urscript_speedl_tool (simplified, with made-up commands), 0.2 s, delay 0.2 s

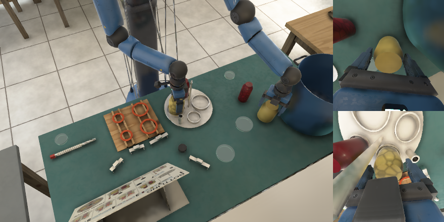R 45 929 671, 0 100 1, 19 1 -98, 94. L 492 935 638, 0 100 0, 83 0 -56, 86. Base. Camera 1013, 0 83 55, 100 0 0

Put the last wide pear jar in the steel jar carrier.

right: speedl(in_tool([-0.007, 0.000, -0.137, 0.00, 0.00, 0.02]), a=5)
right: rq_move(0)
left: speedl(in_tool([-0.035, -0.047, -0.087, -0.03, 0.03, 0.13]), a=5)
left: rq_move(47)
set_base([0.000, 0.000, 0.00])
